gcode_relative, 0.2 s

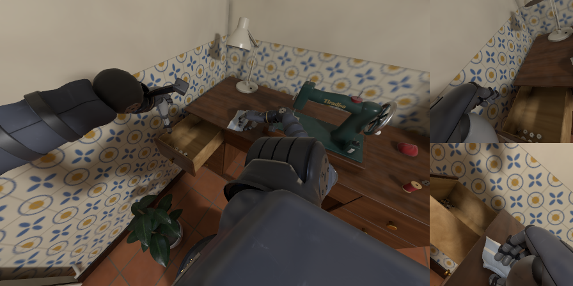R 309 -648 781, 39 6 -92, 91 13 40, 21, tips 15 29 124, 21 64 126, 4 65 125, -12 65 121, -28 67 109. L 431 -283 1048, 6 -22 -97, -68 70 -20, 96, tips 15 12 123, 21 -106 124, 4 -106 125, -13 -107 122, -28 -104 102. Camera 95 -63 1348, 37 -53 -76, -82 -58 0

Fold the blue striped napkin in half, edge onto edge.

T1 G91 G1 X-2.5 Y-1.9 Z13.2 A-0.4 B2.0 C-0.5 S29.2
T1 M100 (thumb) -0.9 -1.6 0.3
